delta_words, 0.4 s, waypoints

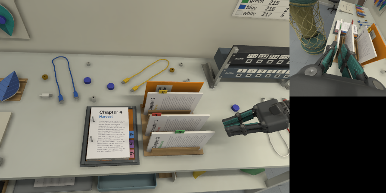R 332 531 300, -82 57 -6, -3 5 100, 15. Camera 1522, 9 80 60, 99 -11 0

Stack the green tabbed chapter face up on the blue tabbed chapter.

R left 50 down 46 near 2 tipaway 3 ccw 3 tipright 3
